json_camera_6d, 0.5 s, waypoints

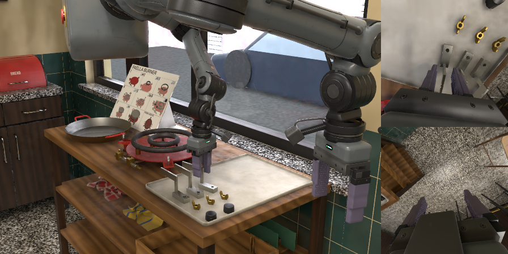R 262 135 793, 1 95 30, 30 28 -91, 94. L 37 145 1448, 1 95 30, -66 23 -72, 36. Base. Camera 1484, -1 -95 -30
{"right": {"position": [0.262, 0.135, 0.793], "rotation": [0.955, -0.095, 0.281, 0.297, 0.282, -0.912], "gripper": 0.094}, "left": {"position": [0.037, 0.145, 1.448], "rotation": [0.754, 0.192, -0.628, -0.657, 0.233, -0.717], "gripper": 0.036}, "base": [0.000, 0.000, 0.000]}

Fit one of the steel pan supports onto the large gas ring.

{"right": {"position": [0.262, 0.134, 0.793], "rotation": [0.955, -0.095, 0.281, 0.297, 0.283, -0.912], "gripper": 0.094}, "left": {"position": [0.038, 0.145, 1.448], "rotation": [0.753, 0.191, -0.629, -0.658, 0.233, -0.716], "gripper": 0.000}, "base": [0.000, 0.000, 0.000]}
